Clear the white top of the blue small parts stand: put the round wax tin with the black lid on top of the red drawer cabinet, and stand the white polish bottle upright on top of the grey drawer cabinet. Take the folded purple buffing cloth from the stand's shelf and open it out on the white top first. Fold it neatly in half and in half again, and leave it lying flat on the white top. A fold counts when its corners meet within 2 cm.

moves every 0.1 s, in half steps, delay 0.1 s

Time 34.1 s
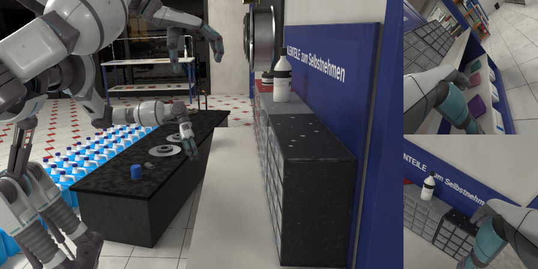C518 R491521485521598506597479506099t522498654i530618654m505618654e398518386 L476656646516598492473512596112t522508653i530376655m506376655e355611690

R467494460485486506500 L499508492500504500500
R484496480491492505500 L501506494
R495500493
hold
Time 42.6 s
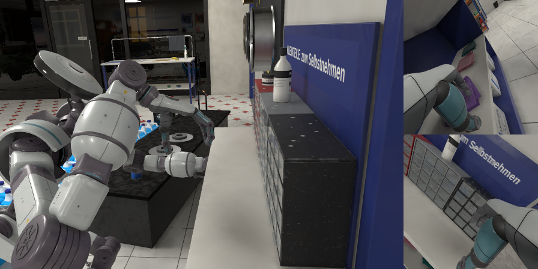C518 R485580478517599498597484516099t522498654i530618654m505618654e419602389 L517730622512599489475514596030t522478654i522410655m509445593e400677678

L542514485t500495499i501508499m500501498
L525508491t500500499i500501500m499500500
Lt500495500i500501500
Lt500496500i500503500m499500500
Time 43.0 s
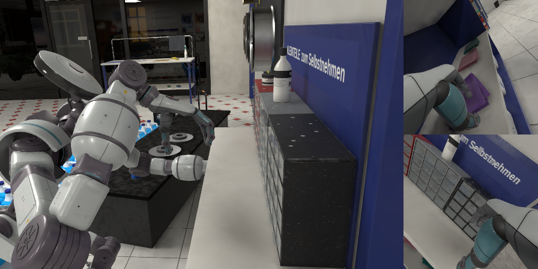C518 R485580478517599498597484516099t522498654i530618654m505618654e419602389 L522732620512599489475514596026t522476653i522412655m508445593e405678674

Lt501486498i502514497m500500497
Lt500499500i500499500m501500500
L500506500t499501501m500500501
L500518498500500502500t499505501m500500502
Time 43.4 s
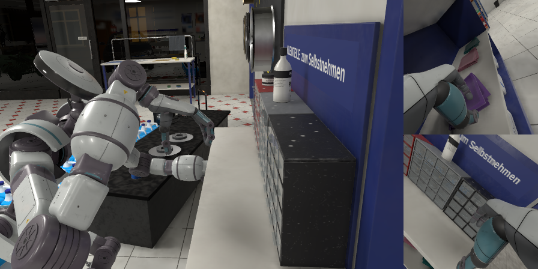C518 R485580478517599499597484516099t522498654i530618654m505618654e419602389 L522732620512599489475514596020t522470653i523415654m509446592e405678674

L500530496
L501532494500500504500
L500524496
L500510498
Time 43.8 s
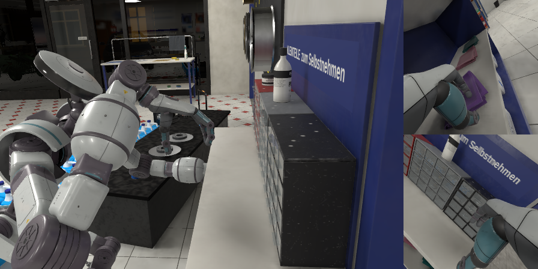C518 R485580478517599499597484516099t522498654i530618654m505618654e419602389 L522737619510599489475514596023t521472653i523412655m508446593e406680671

L500502500
hold
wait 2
L500502500
hold
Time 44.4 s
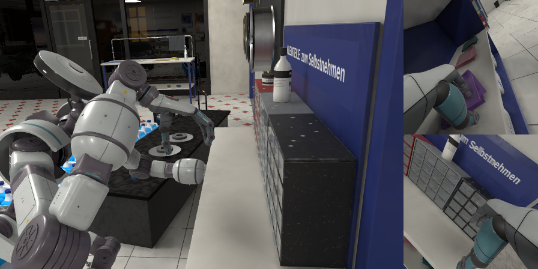C518 R485580478517599499597484516099t522498654i530618654m505618654e419602389 L522738619510599489475514596023t521472653i523412655m508446593e406680671

L500502500
L500502500
hold
L500502500
L500502500i499499500
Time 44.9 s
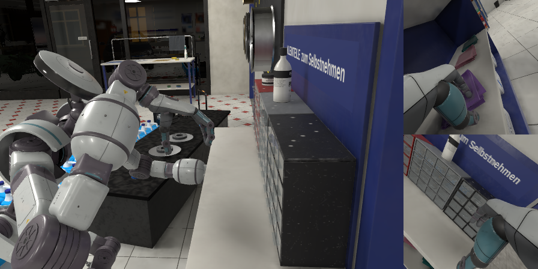C518 R485580478517599499597484516099t522498654i530618654m505618654e419602389 L522739619510599489475514596023t521472653i522412654m508446593e406680671

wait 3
Lt500497500i500502500
L500500502t500495500i500504500
L500500504
L499500506t500496500i501504500
L499502506t500496500i501505500
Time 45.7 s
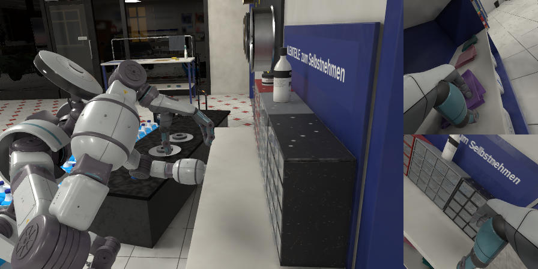C518 R485580478517599499597484516099t522498654i530618654m505618654e419602389 L522738620510599489475514596016t522467653i523415655m508446593e405680671

hold
L498502504t500497500i500505500
L498500504t500497500i500505500
L497500506t500497500i501505500
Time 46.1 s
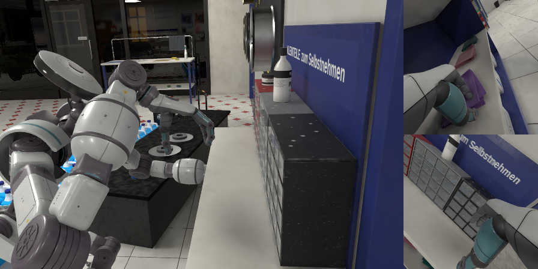C518 R485580478517599499597484516099t522498654i530618654m505618654e419602389 L522739620510599489475514596011t522464653i523419655m508446593e405680672

Lt500496500i501506500
L500502504t500496500i501506500
L500502504t499496500i500506500
L500502504t499496500i500506500
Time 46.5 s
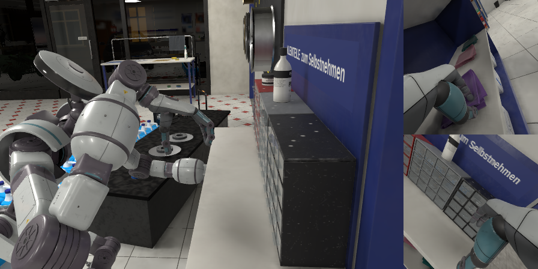C518 R485580478517599499597484516099t522498654i530618654m505618654e419602389 L522739621510599489475514596004t522459653i524425655m508446593e405680672

Lt500496500i501507500
Lt500496500i501507499
Lt500495500i501509499
Lt500494500i500504499
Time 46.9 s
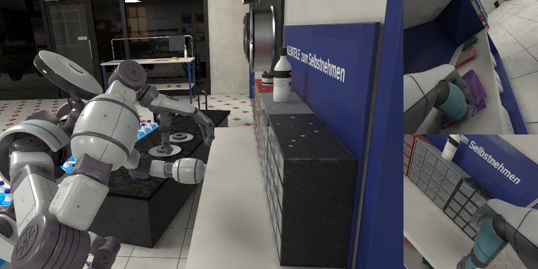C518 R485580478517599499597484516099t522498654i530618654m505618654e419602389 L522739621510599489475514596000t521457654i524428656m508446593e405680672

Lt501495500
Lt501488497i502514496m500500499
Lt503478493i504522492m500501496
Lt505471490i505527489
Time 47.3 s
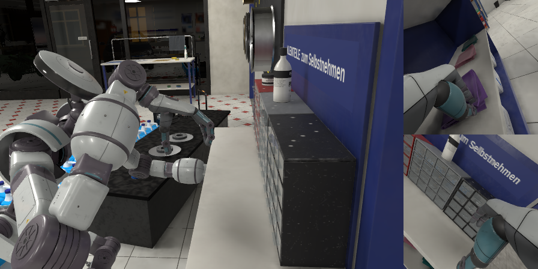C518 R485580478517599499597484516099t522498654i530618654m505618654e419602389 L522739621510599489475514596000t520456654i525435655m508446592e405680672

Lm500500496
Li504524490m500500496
Lm500500496
L498500500t504474491m500500496
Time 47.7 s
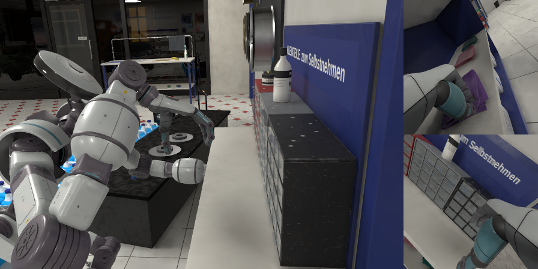C518 R485580478517599499597484516099t522498654i530618654m505618654e419602389 L522739621510599489475514596000t520454654i525433656m508446586e405680672

R498506502500498500500 L492484497m500500496
R496514503500492500500 L482462496m500500496
R493522505500486500500 L461446491502498500500m500500496
R491528505500484500500 L439442489502496500500m500499497
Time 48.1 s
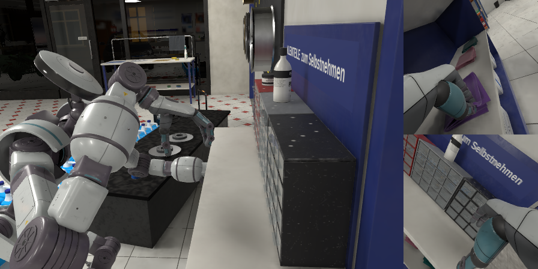C518 R484584479517599500596484523099t522498654i530618654m505618654e417604388 L516731620510599490474512596000t520454654i525433656m508446581e401678676

R489532507498480502500 L417450484500494500500
R487536509498478502500 L407456483500492502500m500498498
R487538510500476502500 L406452481500492502500
R487540511500476502500 L410440481500492504500
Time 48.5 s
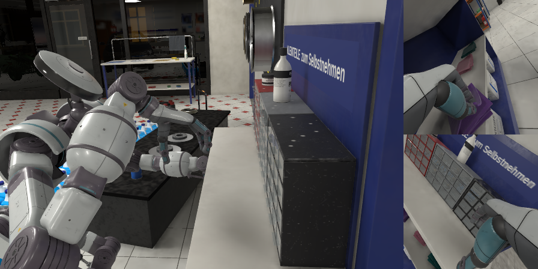C518 R482590480516599501592485535099t522498654i530618654m505618654e412609386 L500722617511599491469512594000t520454654i525433656m508444579e386673685

R489540509500476504500 L420424478499492506500
R489540511500476504500 L432414478501492508500
R489540511500476504500 L444404477501492508500e478462532
R489540511500474502500 L450396478499494508500
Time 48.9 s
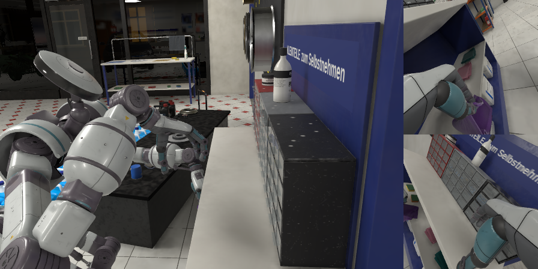C518 R479598482513599503585487551099t522498654i530618654m505618654e407614385 L486705613508599493463510592000t519454654i525433656m508444578e377665693

R489538509500474502500 L457392475499494506500
R489540509500476502500 L465388474499494506500
R489540511500476504500 L477386473501492506500
R489540511500476504500 L485382472502492504500e544466517
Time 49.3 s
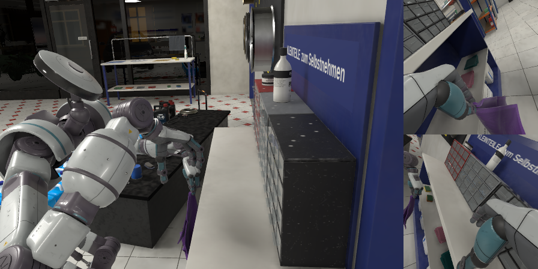C518 R476607485511599504574489567099t522498654i530618654m505618654e402618384 L478680607504600494458507590000t519454654i525433656m508444578e379657698

R489538511500476504500 L493380471500494502500
R487540509500476502500 L500380470500494502500
R487540509500476502500 L504380468500494502500
R489540509500476502500 L504382468500494502500e580458503
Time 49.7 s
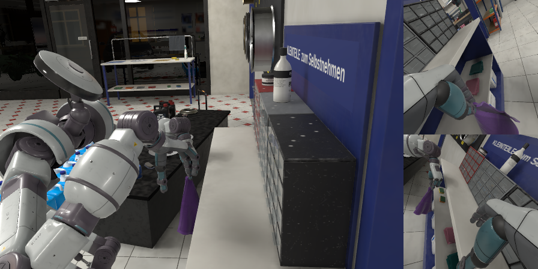C518 R474614486509599505563490577099t522498654i530618654m505618654e399622383 L478659602504600495454506588000t519454654i525433656m508444578e391649701

R491538511500476504500 L504388468500494502500e583466494
R491536511500478502500 L506392468500494502500e589484480
R491534509500480502500 L506398468500494500500e590486474
R489532507500480502500 L506400466500494500500e592478473
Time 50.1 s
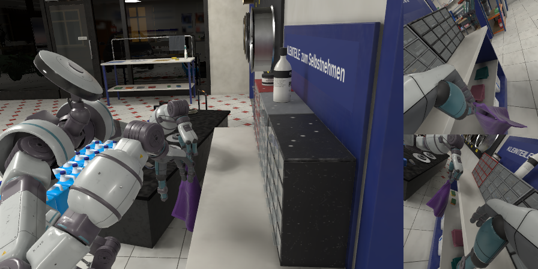C518 R472621489507600506550491586099t522498654i530618654m505618654e398626384 L478637595503600495450506586000t519454654i525433656m508444578e409644698

R489532509500480502500 L506402466500494500500e592468473
R491532509500480502500 L508402465498492502500
R491532509500480504500 L508404463498492502500
R491530509500482504500 L509402461500492500500
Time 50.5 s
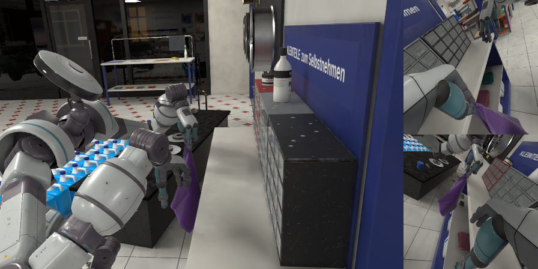C518 R470627490504600507538492592099t522498654i530618654m505618654e398629385 L480618588503600495446505584000t519454654i525433656m508444578e428636692

R491528507500484502500 L509398461500492500500
R493524505500486500500 L506410466500492500500
R494518503500488500500 L503432474498494500500
R496510503 L502464486
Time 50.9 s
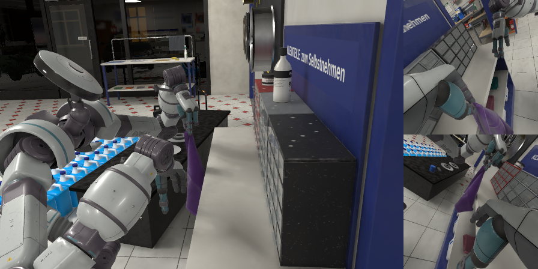C518 R468632492503600507528493596099t522498654i530618654m505618654e398632386 L481600582503600496441505581000t519454654i525433656m508444578e445626684

hold
hold
L500500500
hold
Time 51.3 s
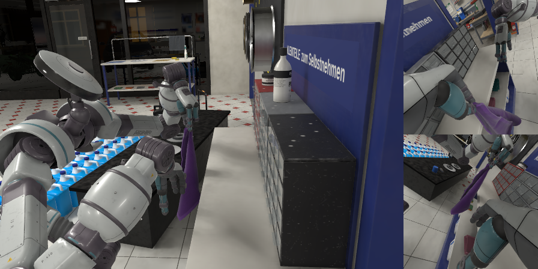C518 R468633492502600507527493596099t522498654i530618654m505618654e398632386 L481598581503600495441506581000t519454654i525433656m508444578e446625683

hold
Rt500499500i499502501m500496500
Rt500496500i497505501m500478493
Rt500492499i494509499m501448472
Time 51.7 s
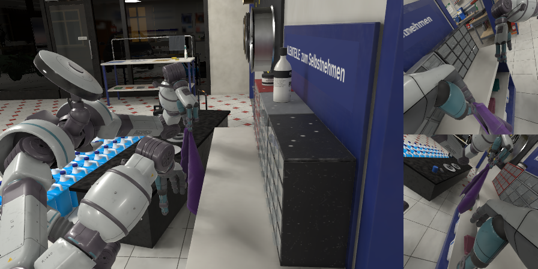C518 R468633492502600507527493596096t521496653i528622655m505604651e398632386 L481598581503600495441506581000t519454654i525433656m508444578e446625683

Rt500490499i493509498m502446451
Rt500492499m503462448
Ri497503499
hold
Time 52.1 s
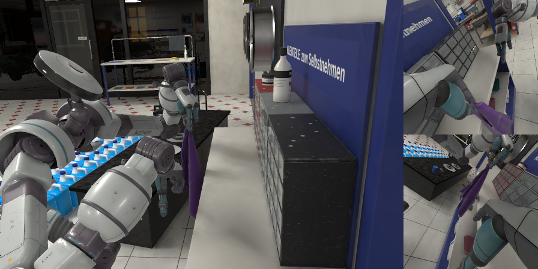C518 R468633492502600507527493596085t521487652i522630653m508555597e398632386 L481598581503600495441506581000t519454654i525433656m508444578e446625683

Rm500499496
hold
R500498500m500500499 L500498500
R500490500e505496505 L500488500e500486502
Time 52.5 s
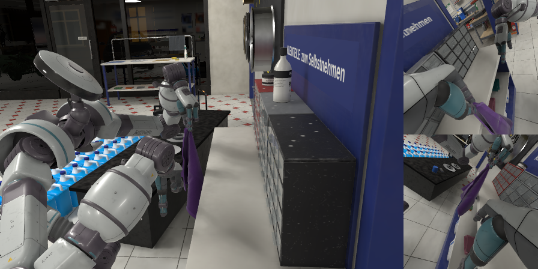C518 R468633492502600507527493596085t521486652i522630653m508555594e399632386 L481598581503600495441506581000t519454654i525433656m508444578e446625683

R500478500e505488507 L500476500e493470505
R500464500e501476508 L498464502500498498500e489456507
R498456500e501466508 L498456502e489448505
R498448500e505462509 L498448500e494444501
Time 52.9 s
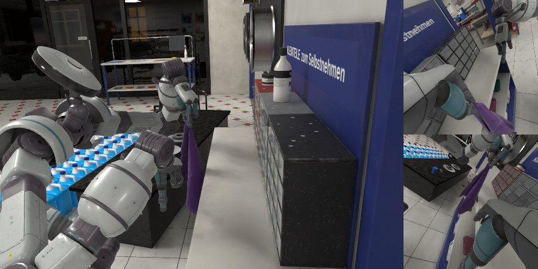C518 R468626492502600507527493596085t521486652i522630653m508555593e399628388 L481592581504600495441506580000t519454654i525433656m508444578e445618684

R500448500e505462509 L500448500e496444502
R502452500e503462508 L500452500e494450501
R500458500e499462506 L500458500e492454501
R500456500e499460506 L500456500e494454501
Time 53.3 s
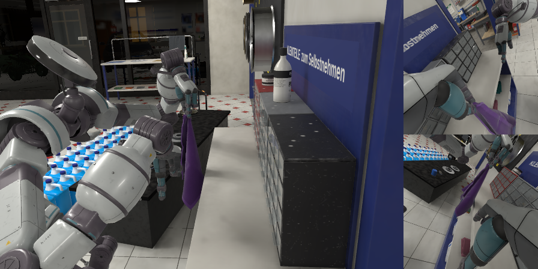C518 R468615492502600507527493596085t521486652i522630653m508555593e400621389 L481580581504600495441506580000t519454654i525433656m508444578e444607684

R500460500e500460504 L500458500e494454501
R500460500e500462504 L500460500e494456501
R500462500e500464504 L500462500e494458501
R500460500498500498500e500464504 L500460500e494458501
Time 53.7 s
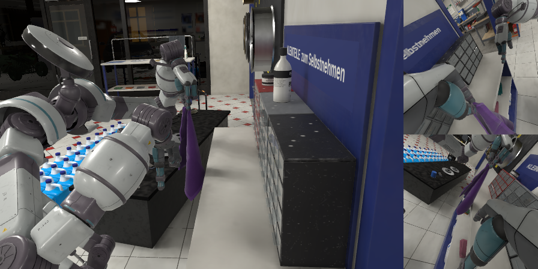C518 R468608492502600507527493596085t521486652i522630653m508555593e400613390 L481573581504600495441506580000t519454654i525433656m508444578e443598684

R500458500e500462504 L500458500e496456500
R500458500e500460504 L500458500e494456501
R500458500e500460504 L500456500e494454501
R500458500e498460504 L500458500e494454501
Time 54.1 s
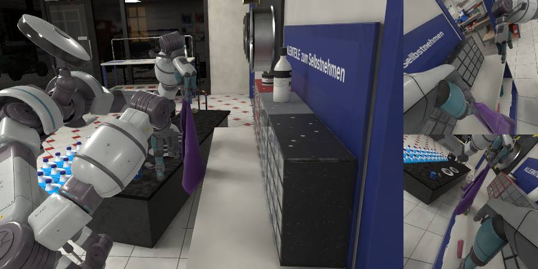C518 R468598492503600506527494596085t521486652i522630653m508555593e399605391 L481563581504600495441506580000t519454654i525433656m508444578e442589684

R500454500e500458504 L500454500e496452500
R500454500e500458504 L500454500e496452500
R500456500e500458504 L500454500e494454501
R500458500e498458504 L500458500e492454501
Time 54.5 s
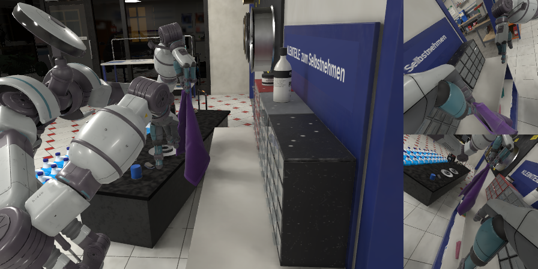C518 R468589492503600506527494596085t521486652i522630653m508555593e399597391 L481554581504600495441506580000t519454654i525433656m508444578e441580684

R500460500e496458503 L502460500e492454501
R500464500e493462505 L502464500e490456503
R500474500500500502500e489466505 L502474500e485462504
R500488500e492480503 L500488500e487478505
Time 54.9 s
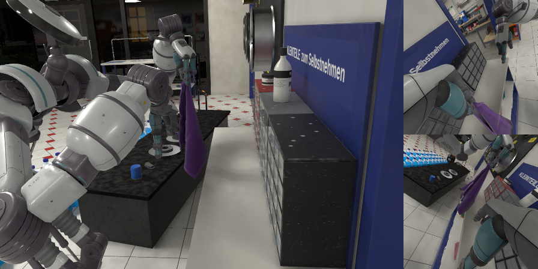C518 R468583492503600506527494596085t521486652i522630653m508555593e398589392 L481548581504600495441506580000t519454654i525433656m508444578e439571685

L500500500
hold
L502496500500500500500
hold
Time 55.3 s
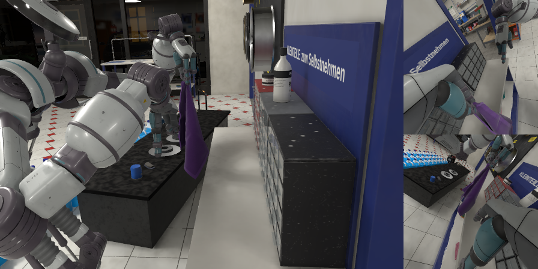C518 R468583492502600506527494596085t521486652i522630653m508555593e398588393 L482549581504600495441506580000t519454654i525433656m508444578e438571685

hold
hold
R500500500
hold
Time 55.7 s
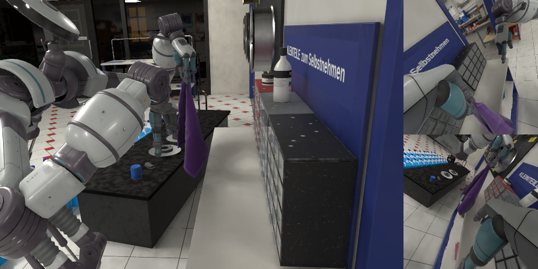C518 R468583492502600506527494596085t521486652i522630653m508555593e398588393 L482548581504600495441506580000t519454654i525433656m508444578e438571685

hold
hold
hold
hold
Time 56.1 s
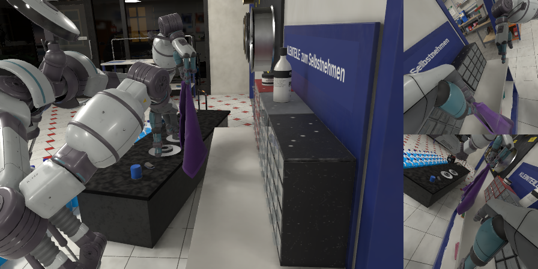C518 R468583492502600506527494596085t521486652i522630653m508555593e398588393 L481548581504600495441506580000t519454654i525433656m508444578e438571685

hold
hold
hold
hold
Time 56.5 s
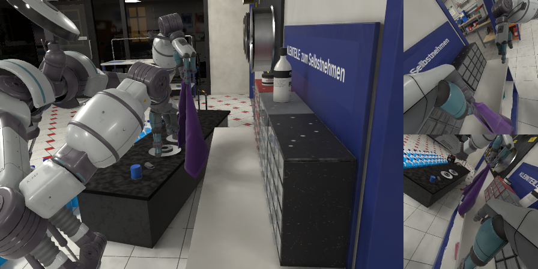C518 R468583492502600506527494596085t521486652i522630653m508555593e398588393 L482548581504600495441506580000t519454654i525433656m508444578e438571685

hold
hold
hold
hold
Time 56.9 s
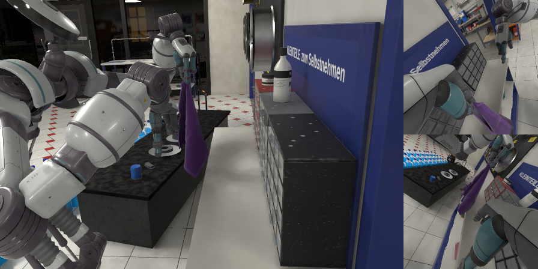C518 R468583492502600506527494596085t521486652i522630653m508555593e398588393 L482548581504600495441506580000t519454654i525433656m508444578e438571685

hold
hold
hold
hold
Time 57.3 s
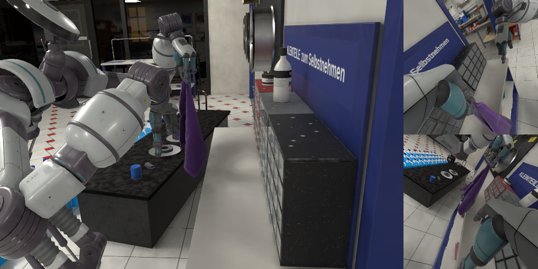C518 R468583492502600506527494596085t521486652i522630653m508555593e398588393 L482548581504600495441506580000t519454654i525433656m508444578e438571685

hold
hold
hold
hold
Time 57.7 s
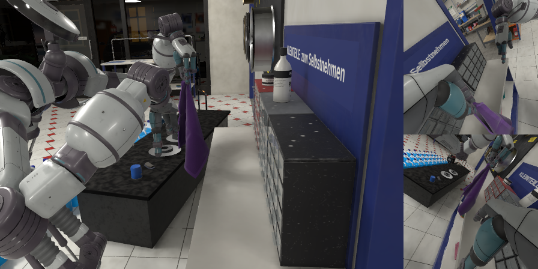C518 R468583492502600506527494596085t521486652i522630653m508555593e398588393 L482548581504600495441506580000t519454654i525433656m508444578e438571685

hold
hold
hold
hold
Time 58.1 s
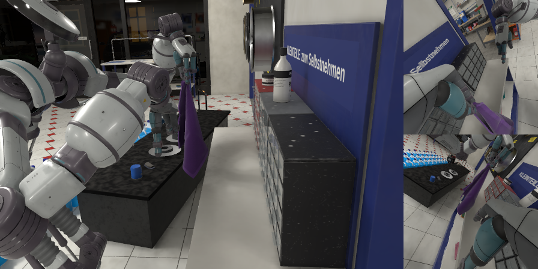C518 R468583492502600506527494596085t521486652i522630653m508555593e398588393 L482548581504600495441506580000t519454654i525433656m508444578e438570685

hold
hold
hold
hold
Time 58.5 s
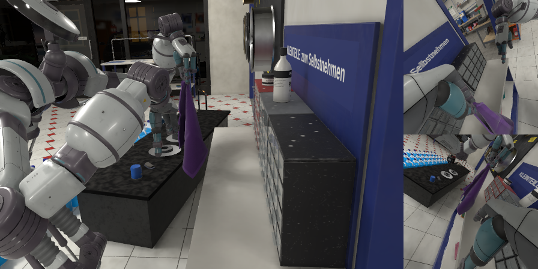C518 R468583492502600506527494596085t521486652i522630653m508555593e398588393 L482548581504600495441506580000t519454654i525433656m508444578e438570685

hold
hold
hold
hold
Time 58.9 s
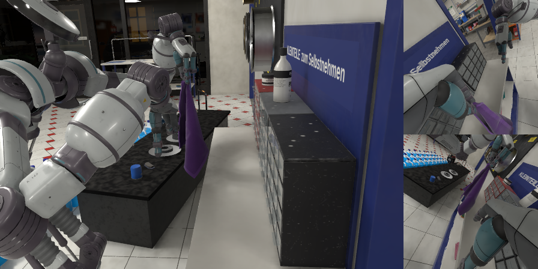C518 R468583492502600506527494596085t521486652i522630653m508555593e398588393 L482548581504600495441506580000t519454654i525433656m508444578e438570685

hold
hold
hold
hold
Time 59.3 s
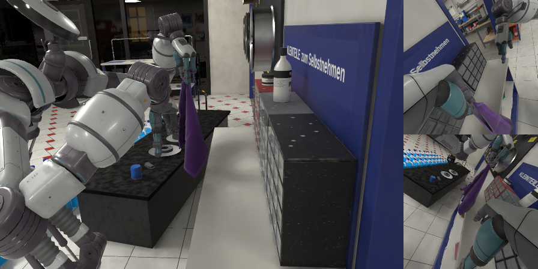C518 R468583492502600506527494596085t521486652i522630653m508555593e398588393 L482548581504600495441506580000t519454654i525433656m508444578e438570685

hold
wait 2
Re497490494
Re490470483
Re485452474
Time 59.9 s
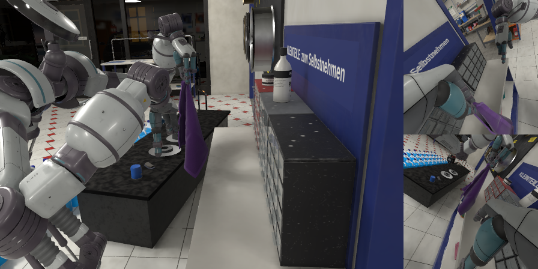C518 R468583492502600506527494596085t521486652i522630653m508555593e397586391 L482548581504600495441506580000t519454654i525433656m508444578e438571685

Re485446474
R500500500502500500500e483448476
Re484450478
Re486450480
